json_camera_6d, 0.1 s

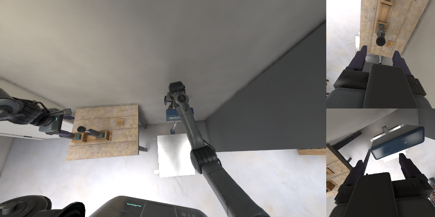R 71 -32 828, 0 36 93, 99 14 -5, 94. L -471 87 591, 0 36 93, -12 -92 36, 70. Base. Camera 964, 0 -36 -93
{"right": {"position": [0.071, -0.032, 0.828], "rotation": [0.149, -0.922, 0.358, 0.989, 0.138, -0.054], "gripper": 0.094}, "left": {"position": [-0.471, 0.087, 0.591], "rotation": [-0.992, 0.114, -0.047, -0.124, -0.925, 0.360], "gripper": 0.070}, "base": [0.000, 0.000, 0.000]}

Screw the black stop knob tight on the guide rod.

{"done": true}
